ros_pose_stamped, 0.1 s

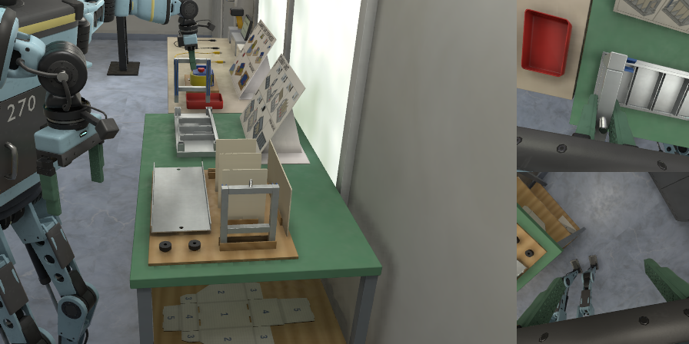R 425 -323 328, 0 0 -100, 0 -100 0, 110. L 126 817 218, 10 6 -99, 46 -89 -1, 16. Base. Camera 930 -980 772, -25 86 -45, 95 31 5
right_pose: {position: {x: 0.4250, y: -0.3225, z: 0.3277}, orientation: {x: -1.000, y: 0.000, z: -0.001, w: 0.001}}
right_gripper: {position: 0.1100}
left_pose: {position: {x: 0.1256, y: 0.8169, z: 0.2176}, orientation: {x: -0.970, y: -0.235, z: -0.055, w: 0.018}}
left_gripper: {position: 0.0157}
base: {forward: 0.0000, left: 0.0000, turn_left: 0.000}

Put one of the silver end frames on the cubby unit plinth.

right_pose: {position: {x: 0.4249, y: -0.3227, z: 0.3277}, orientation: {x: -1.000, y: 0.000, z: -0.001, w: 0.001}}
left_pose: {position: {x: 0.1279, y: 0.8170, z: 0.2096}, orientation: {x: -0.970, y: -0.236, z: -0.055, w: 0.018}}
left_gripper: {position: 0.0076}
